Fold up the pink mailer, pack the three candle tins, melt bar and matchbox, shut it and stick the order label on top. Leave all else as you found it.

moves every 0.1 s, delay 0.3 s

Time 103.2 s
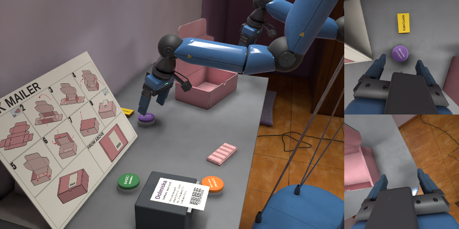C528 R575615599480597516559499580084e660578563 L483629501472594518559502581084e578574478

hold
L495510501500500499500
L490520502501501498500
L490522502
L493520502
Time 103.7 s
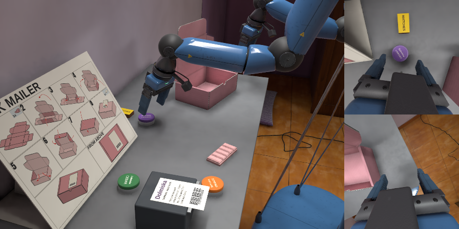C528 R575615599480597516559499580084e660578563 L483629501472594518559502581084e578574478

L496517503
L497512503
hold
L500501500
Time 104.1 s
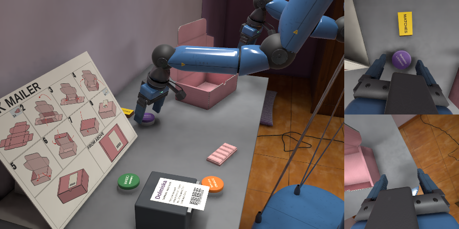C528 R575615599480597516559499580084e660578563 L479638502474595519560500580084e573572478

L500500500
hold
L500500500500500500463
hold
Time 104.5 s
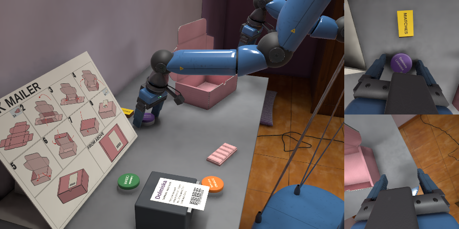C528 R575615599480597516559499580084e660578563 L478642503474595519560500580084e571571479

hold
L500499500
hold
hold
hold
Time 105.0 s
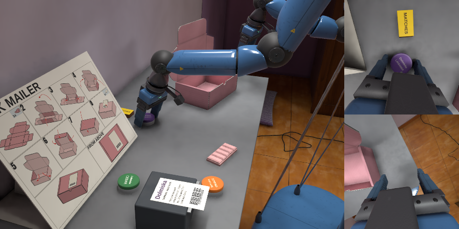C528 R575615599480597516559499580084e660578563 L478642503474595519560500580066e571571479

hold
hold
L500500500500500500490
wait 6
L500485500
L502470501
L512464505
L523465510
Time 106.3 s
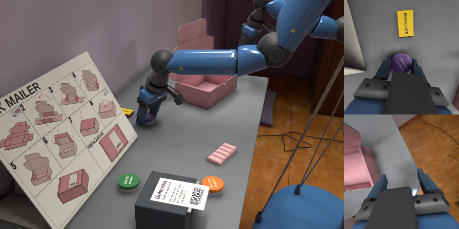C528 R575615599480597516559499580084e660578563 L478642503474595519560500580054e571571479

L534472515
L542479519
L544483522
L543486525
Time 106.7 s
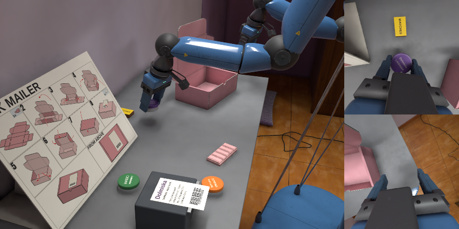C528 R575615599480597516559499580084e660578563 L483627505474595519560501580054e577574479

L536491533
L527496542
L522500547
L521501549
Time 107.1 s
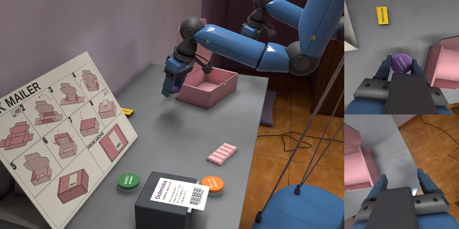C528 R575615599480597516559499580084e660578563 L502619515474595519560501580054e592577478

L520501549
L520501548501500500500
L520505546
L518511541
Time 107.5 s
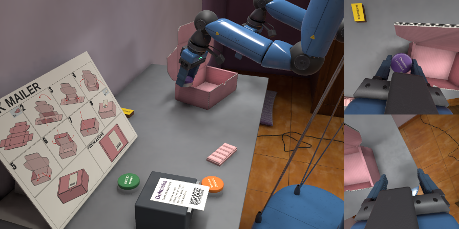C528 R575615599480597516559499580084e660578563 L512619534474595518560501580054e594577481

L511524526
L504536510
L501537501
L500531499
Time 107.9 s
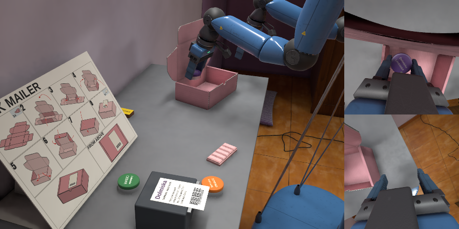C528 R575615599480597516559499580084e660578563 L521621554474595519559501580054e592576487

L500523499
L500516499
L500508499
hold
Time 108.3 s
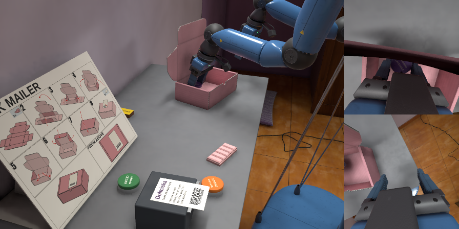C528 R575615599480597516559499580084e660578563 L522636557474595519560500580054e592576488

hold
L500500500
hold
L500500500500500500514
L501500500500500500506
hold
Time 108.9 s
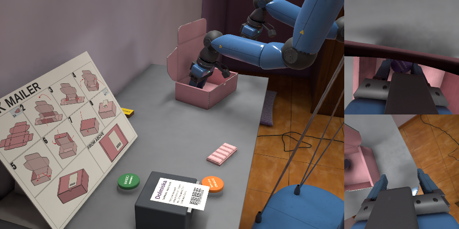C528 R575615599480597516559499580084e660578563 L522641557474595519560500580054e592576488

hold
hold
L500500500
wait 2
L500486500500500500504
L500471500
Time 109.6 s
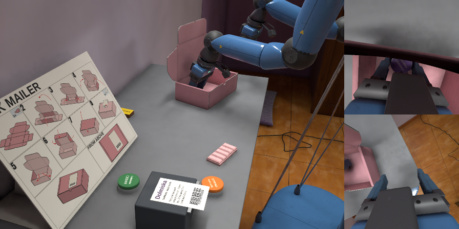C528 R575615599480597516559499580084e660578563 L522641557474595519560500580060e592576488

L500461500
L499457497
L493463485501499501500
L488474471501498502500
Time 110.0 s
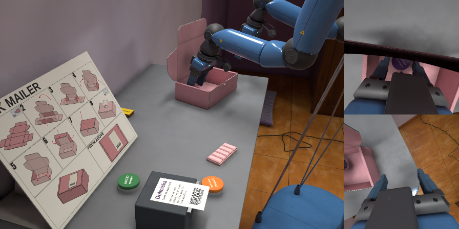C528 R575615599480597516559499580084e660578563 L522633557474595519560500580064e592576488

L484487461501497502500
L481496455501496503500
L480500454502496504500
L481500454502496504500
